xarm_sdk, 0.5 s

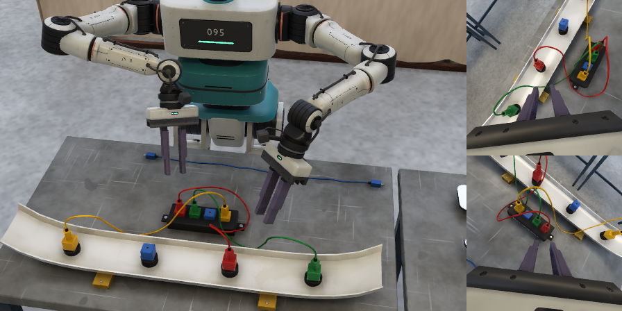R 473 -66 117, 50 8 -86, 44 -88 17, 30. L 628 187 141, 35 -29 -89, -80 -59 -12, 30. Base. Camera 1616 262 1192, -74 -11 -66, -13 99 -2
right.set_servo_cartesian([472.8, -65.8, 116.8, 168.8, -28.3, 31.7])
right.set_gripper_position(197)
left.set_servo_cartesian([628.3, 187.1, 141.1, -172.1, -26.3, -57.1])
left.set_gripper_position(197)
base.move(0.0, 0.0, 0.0)

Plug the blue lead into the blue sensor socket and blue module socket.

right.set_servo_cartesian([408.8, -94.8, 126.5, 164.5, -3.6, 48.0])
left.set_servo_cartesian([523.0, 281.0, 140.7, -169.6, -3.1, -67.7])
